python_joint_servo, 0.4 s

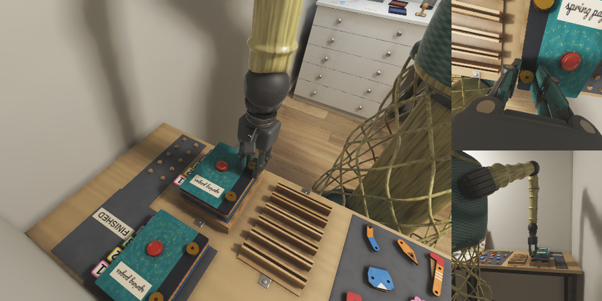R joints 119 -7 8 116 -62 -4 43, 588 -115 899, 0 0 -100, 47 -88 0, 31. Torso joints 845. Base. Camera 834 220 1375, -31 -62 -72, -91 42 3
arm.servo_j([2.071, -0.118, 0.140, 2.032, -1.075, -0.078, 0.758])
arm.gripper.move(0.031)
torso.move(0.845)
base.move(0.000, 0.000, 0.000)

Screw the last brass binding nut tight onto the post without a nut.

arm.servo_j([2.070, -0.115, 0.141, 2.031, -1.076, -0.081, 0.755])
arm.gripper.move(0.012)
